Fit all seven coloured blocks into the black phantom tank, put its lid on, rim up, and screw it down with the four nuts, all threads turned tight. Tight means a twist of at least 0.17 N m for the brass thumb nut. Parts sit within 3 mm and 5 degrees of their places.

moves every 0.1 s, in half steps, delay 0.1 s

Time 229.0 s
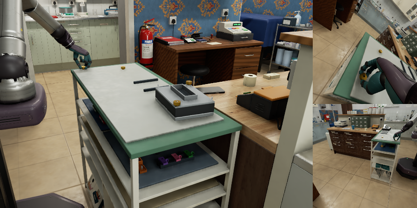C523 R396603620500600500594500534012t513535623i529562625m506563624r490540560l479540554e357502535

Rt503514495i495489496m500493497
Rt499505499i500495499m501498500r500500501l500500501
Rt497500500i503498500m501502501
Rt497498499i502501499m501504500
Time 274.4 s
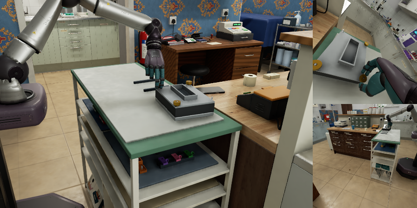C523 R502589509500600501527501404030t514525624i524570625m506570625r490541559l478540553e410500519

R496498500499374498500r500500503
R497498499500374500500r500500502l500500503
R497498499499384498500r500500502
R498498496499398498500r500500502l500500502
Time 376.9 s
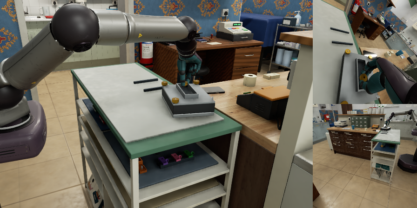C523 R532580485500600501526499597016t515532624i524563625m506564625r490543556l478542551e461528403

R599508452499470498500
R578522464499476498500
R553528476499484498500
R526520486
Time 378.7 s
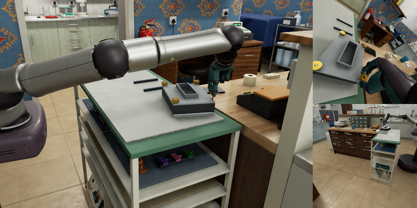C523 R552584476500600500507500600016t515532624i524563625m506564625r490543556l478542551e471541417

hold
hold
R497502499
R496504497501500502500
R496508497
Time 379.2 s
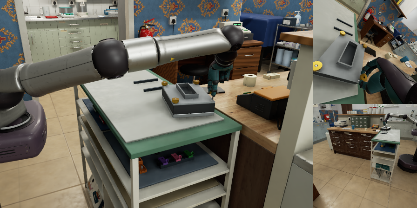C523 R551585476500600500507500600016t515532624i524563625m506564625r490543556l478542551e471542416

R496510497
R497510499
R497510499
R497506499
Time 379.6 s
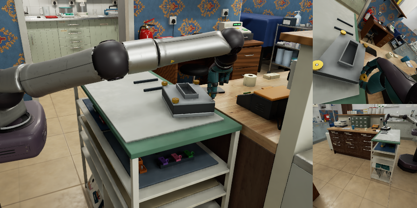C523 R551586476500600501507499600016t515532624i524563625m506564625r490543556l478542551e471542416

hold
R497500499
hold
hold
R497502499
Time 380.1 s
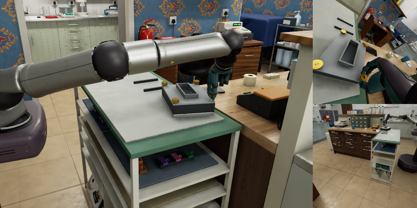C523 R551587476500600501507499600016t515532624i524563625m506564625r490543556l478542551e471543416

R497506499
R497508499
R497508499500504500500
R496504500500532500500e487484459
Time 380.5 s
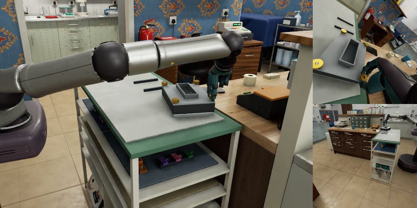C523 R551589476500600501508499600016t515532624i524563625m506564625r490543556l478542551e471543415

R496500500500564500500
R494498501500594500500
R495500503500612500500
R495500503500618500500
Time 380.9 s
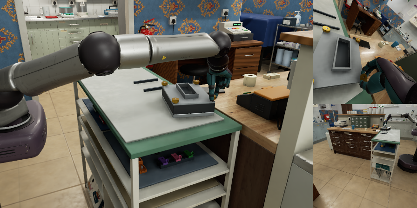C523 R551589476499600500553501585016t514532624i524563625m506564625r490543556l478542551e464531406

R495500503500616500500
R495500503500614500500e442386607
R496500502499614498500
R496500502499616498500
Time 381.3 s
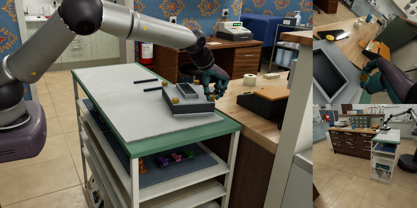C523 R551589477498600501595501531016t513533624i524563625m506564625r490543556l478542551e454510421

R498498501499620498500e473468642
R498496501499624498500
R498496501497626499500t505519493m500488495
R498496501497626499500
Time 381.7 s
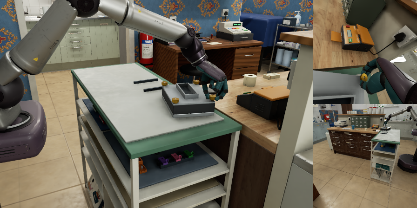C523 R551589477499600502591501459016t514532624i524563625m506564625r490543556l478542551e451508444

R499496503497626499500e544588601
R499496503498618501500
R501496502498604501500
R498496501498578501500
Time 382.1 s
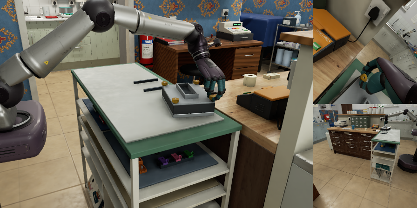C523 R552589477500600501543501409016t515532624i524563625m506563625r490543556l478542551e459524459

hold
R496496502500502500500t502512497i499495499m500494498
R496496500500462500500t500501500i500499500m500499500
R496494500500430500500t500498500i500502500m500502500
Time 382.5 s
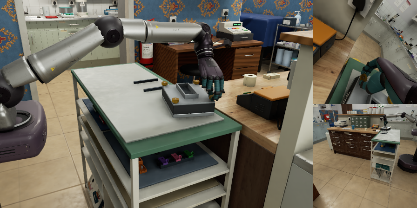C523 R551589477500600501533501406018t515531624i524564625m506564625r490543556l478542551e461528462

R496496497500404500500t500496500i500504500m500504500e452394433
R496496497502386499500t500494500i500505500m500505500r500499502l500499501
R496496497502376499500t500494500i500505500m500505500r500498504l500498504
R495496498502372499500t500496500i500502500m500502500r500497505l500499503
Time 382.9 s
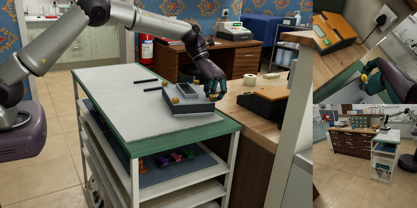C523 R551588477499600501583501444029t515525624i524569625m506570625r490542558l478541552e453511449

R495496498501372497500r500499506l501499505e486466380
R495498496501376497500
R497496495504378498500r500501503l500500503
R500496496504382498500r500500502l500500502
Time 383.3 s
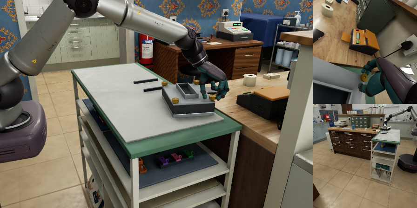C523 R550589477498600499599502517031t515524624i524569625m506570625r490541564l479540557e452508427

R504494495504382498500r500500502l500500502
R503494494504384498500e563624386
R503494494504380498500r500499501
R502496492504376500500l501499501
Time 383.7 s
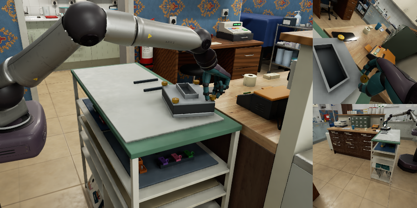C523 R551588477500600499563501577031t515524624i524569625m506570625r490541566l478540559e462526407

R502500495504382500500
R500504496504396503500
R496504497504418503500
R495504498501450502500
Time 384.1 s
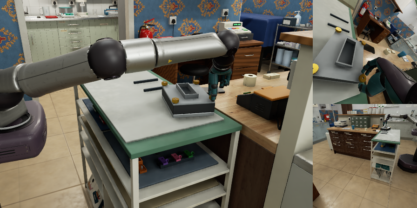C523 R552588477501600500505500600031t515524624i524569625m506570625r490540566l479539560e472543417

hold
hold
hold
hold
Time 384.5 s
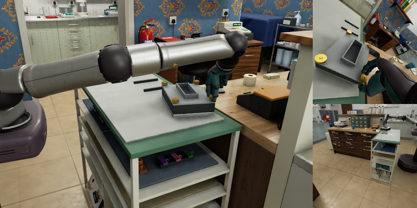C523 R551588477500600500495500600031t515524624i524569625m506570625r490540566l479539560e473546421

hold
Rt500503500i500497500m500497500
R497498499500502500500t500505500i500496500m500495500
R497498499500504500500i500496500
R497498499500506500500t500504500i500496500m500495500
R497498499500514500500t500501500i500501500m500499500
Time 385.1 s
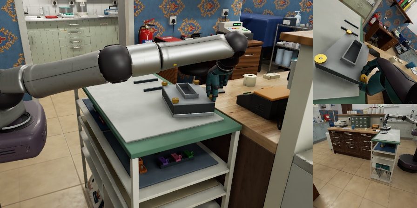C523 R551588477500600500496500600022t515528624i524565625m506565625r490540566l479539560e473545420

R497498499500526500500t500507498i499498499m500497499r500500499l500501499
R497498499500550500500t501514496i499495498m500494497r500500497l500500497
R497498499500574500500t501509497i499496499m500496498l501500497e461444421
R496498500500598500500t501509498m500496499r500500497l501500497
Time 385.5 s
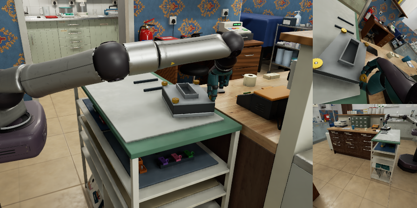C523 R551589477500600500517500599018t515531624i523564624m507564625r490540564l479539558e469539411

R496498500502612499500t502510497i499495499m499495498r500500497l501501497
R494498501502618499500t502513497i499494499m499494498
R494500501502616499500t503516495i499493498m499492497r500500497l500500498
R496500502500614500500t503518494i499491498m500491497r500500497l500500498
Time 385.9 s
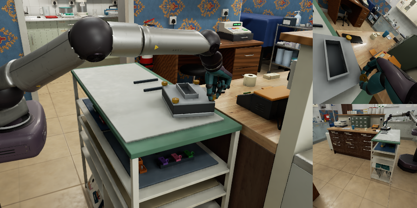C523 R551589477499600500574501567017t514531624i523563625m506564625r490540561l479540555e458519411

R496500502500612500500t503519493i499491497m500490496l500500498e450412630
R496498502500616500500r500501498l500501498
R498498501499620498500t504518494
R498496501497624499500e490502636
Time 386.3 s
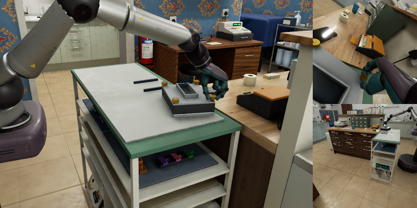C523 R551589477498600502600501505016t514532623i524563625m506564625r490540558l479540552e451506434

R498496501497626499500r499501499l500501499
R498496501496626500500
R498496501496626500500
R499496503496616502500t501518494m500492497r500502499
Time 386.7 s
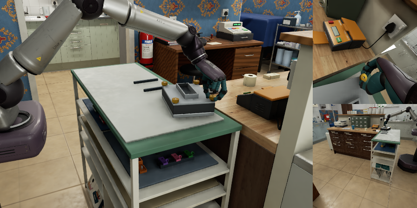C523 R551589477500600502576502435017t516532624i524563625m506563624r490541557l478541551e454514453

R498496501498604501500
R496498502498578501500
hold
R496496500498498501500t502510497i499496499m500496498
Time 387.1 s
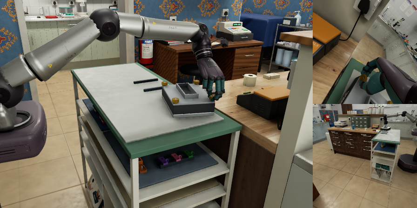C523 R552589477500600501528501404017t514531624i524562624m506563625r490543556l478541551e462531463

R496496500500456500500t501500500i500499500m500499500e477438471
R495496498500422500500t500497500i500502500m500502500
R495496498500398500500t500496500i500504500m500504500
R495496498500382500500t499496500i500504500m500504500
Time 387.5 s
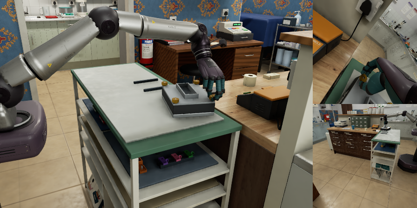C523 R551589477500600500553500415021t515529624i524564625m506565625r490543556l478541551e456517456

R495496498500374500500m500503500e461422400
R496496497502372499500t500497500m500502500r500498503l500500502
R496498497502374499500i500501500r500497504l500499503
R499498498502376499500i500502500m500501500r500498506l501498506
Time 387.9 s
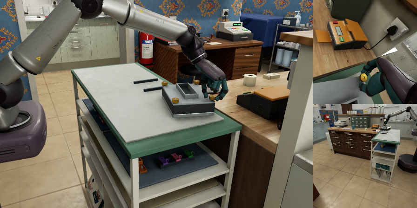C523 R551589477499600500597501474028t514525624i524568625m506568625r490542558l478541552e450506438

R499496498502380499500e531538353
R501496497504382498500m500501500l500500503
R502494495505382497500r500500502l500500502
R503494494505382497500r500500502
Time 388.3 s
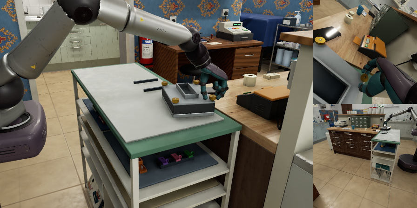C523 R550589478499600499589502545031t514524624i524570625m506570625r490540563l478540557e457515414

R503494494504380498500r500500502
R503498494504376500500r500500502l500500501
R502502495503384501500
R500504496503398501500
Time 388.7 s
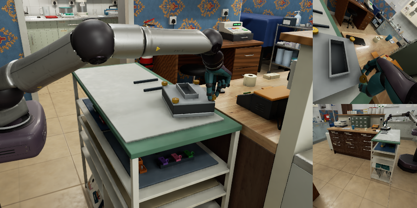C523 R551588477501600499536500593031t514524624i524570625m506570625r490540565l478540559e468537410

R496504497503424501500
R495504498502456504500
hold
hold
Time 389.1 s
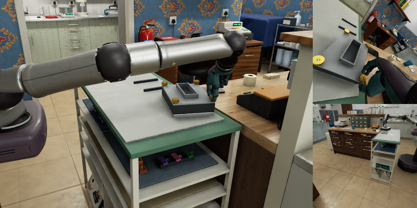C523 R552588477500600501496499600031t514524624i524570625m506570625r490540566l478540559e473545421

hold
R497500499500500500500
hold
hold
Rt501504500i500497500m500496500
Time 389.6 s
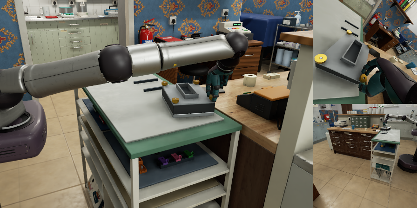C523 R551589477500600501495499600031t514524624i524570625m506570625r490540566l478540559e473546422

R497498499500502500500
R497498499500504500500i500497500m500496500
R497498499500506500500t500503500i500497500m500496500
R497498499500514500500i500497500m500496500
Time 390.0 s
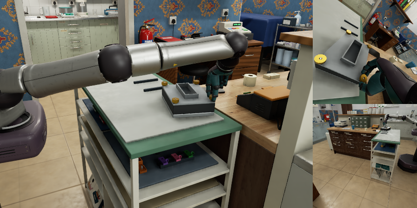C523 R551589477500600501497499600023t515528624i524566625m506565625r490540566l478540559e473545421

R497498499500526500500t500503500i500497500
R497498499500550500500i499500500m500499500e476466431
R496498497500574500500t501509497i499498499m500496498r500500498l501500498
R496498500500598500500t502515495i499494498m500493497r500500497
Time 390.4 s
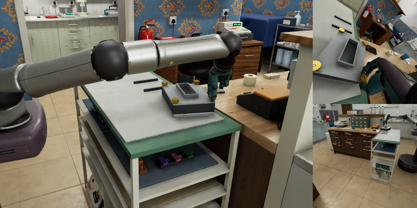C523 R551589477499600500523500597020t514530624i523564625m506564625r490540565l478540559e469539411

R496498500500612500500t503518494i499492497m500491496l501500497
R494498501502618499500t503518494i499491497m500491496r500500497
R494498501501616497500r500500497l500500498
R495498503499614498500t503519494i499491498m499490496l500500498e441388605
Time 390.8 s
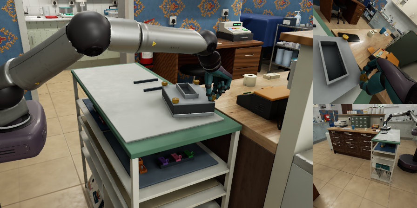C523 R551589477499600500579501561017t514532623i523563624m506563625r490540561l479540556e458519411

R496498502500614500500r500500497l500501498
R496498502500616500500m500489496l500501498
R498496501499620498500
R498496501497624499500r500501498l500501498
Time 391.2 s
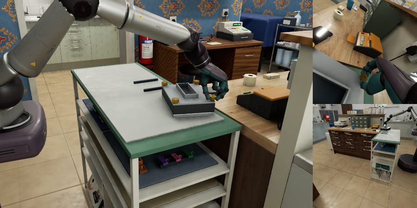C523 R551589477498600501600502496017t515532623i524564625m506564625r490540559l479541553e451506434

R499496503496626497500e508532623
R499496503497626499500
R499496503497626499500r500501499l500501499
R499496503497618499500
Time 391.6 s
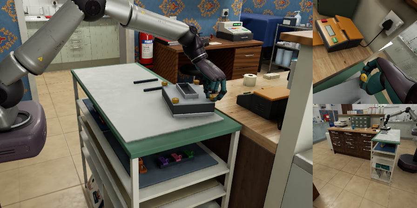C523 R551589477500600502570502428017t515531624i524563625m507563625r490541557l478542552e454514453

R499496503498604501500
R496496502498576501500t504520493r499501499
R496498502498542501500
R496496500498500501500t502510497i499496499m499495498r500501500
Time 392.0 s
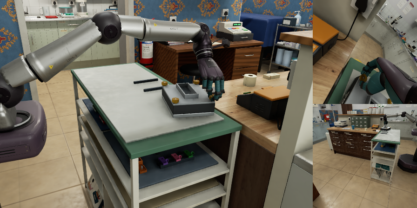C523 R551589477500600501526501404017t514531624i524563625m507563625r490542556l478542551e462531463

R496496500500458500500t499500500i500499500m500499500r501499501
R496496500500422500500t499497500i500502500m500502500e459400450
R496496500500396500500t499496500i500504500m501504500
R496496500502382499500t500496500i500504500m500505500
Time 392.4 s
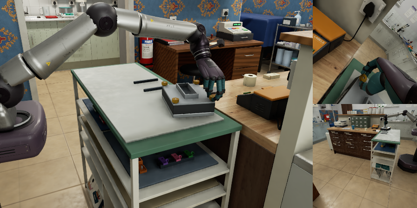C523 R551589477499600500567501426024t514528624i524566625m507566625r491541557l478542551e456517457

R495496498502374499500t500497500
R496496497502372499500r500500502l500499501
R496496497502374499500t501498500i500501500m500501500l500499502e493472376
R498498496501376497500i500501500m500501500r499499505l501498505
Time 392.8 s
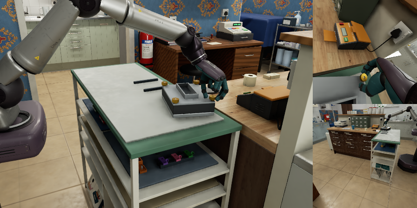C523 R551589477498600500600502493029t514525624i524568625m506569625r491541559l478541553e450506439

R500496496503380496500i500501500l500499503
R501496497503382496500i500501500
R503494496504384498500r500500502l500500502e558606361
R503494494504382498500r500500502
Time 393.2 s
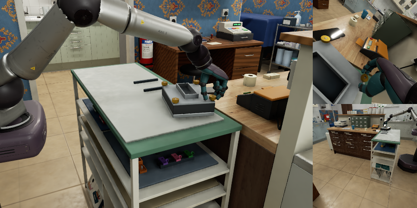C523 R550589478499600499585501553030t515524624i524569625m506570625r490540562l478540555e457515415

R504494491504380500500r500500502
R502498492504376500500r500500502l500500502
R502502495503384501500r500500502
R500504496503398501500
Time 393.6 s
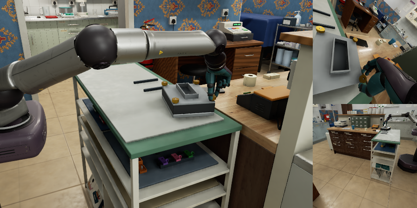C523 R552588477501600499528500596030t515524624i524569625m506570625r490540565l478540558e468537409

R496504497502424504500l501499501
R495504498502456504500
hold
R495500496
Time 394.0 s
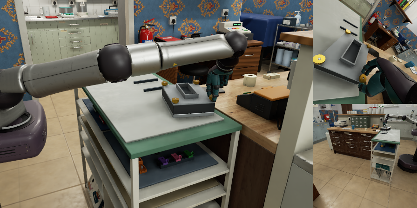C523 R551589477500600501495499600030t515524624i524569625m506570625r490540566l479539559e473546421

hold
hold
Rt500503501i500496500m500495500
R497500499500502500500
R497500499500504500500t500504500i500496500m500495500
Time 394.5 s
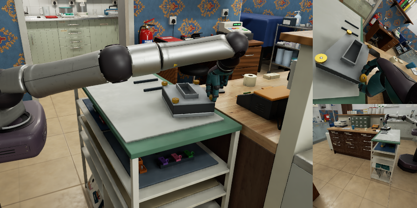C523 R551589477500600501495499600027t515525624i524568625m506567625r490540566l479539559e473546422

R497498499500506500500t500505500i500496500m500496500
R497498499500514500500t500506499i500498500m500497499
R497498499500526500500t501512496i499495498m500494497r500500497l500500498
R497498499500552500500
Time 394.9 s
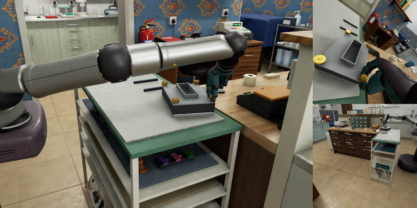C523 R551589477499600501500499600020t515529624i524564625m506564625r490540566l479539559e472544418

R497498499500576500500t502513496i499495498m499494497r500500497l501500497e461440421
R496496500500598500500m499494498r500500497
R496496500500612500500t502514496i499494499m499493498r500500497l501501498
R496498500502616499500t502516495i499493498m500492497r500500497l500500498
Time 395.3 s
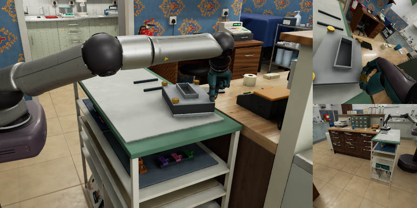C523 R551589477499600499553501585017t515531624i523563625m506563625r490540561l479540556e464530407

R496498500501616497500t502519494i499492498m500490496r500500497l500500498
R496500500499614498500l500500498e442390607
R496498502500614500500t503520493i499490497m500489495r500501497l500501498
R496498502500616500500l500501498
